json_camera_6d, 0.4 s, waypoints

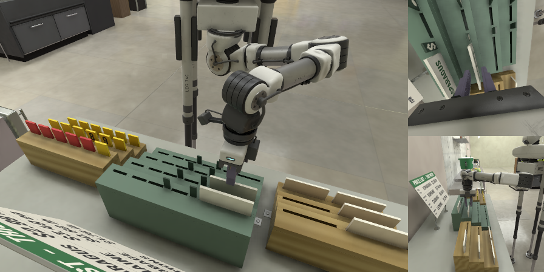R 69 93 577, -2 77 64, 35 -59 72, 25. Base. Camera 623, 1 -77 -64
{"arm": {"position": [0.069, 0.093, 0.577], "rotation": [-0.935, -0.241, 0.260, 0.354, -0.591, 0.725], "gripper": 0.025}, "base": [0.000, 0.000, 0.000]}

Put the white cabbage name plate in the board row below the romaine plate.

{"arm": {"position": [0.228, 0.103, 0.553], "rotation": [-0.935, -0.241, 0.260, 0.354, -0.593, 0.724], "gripper": 0.025}, "base": [0.000, 0.000, 0.000]}
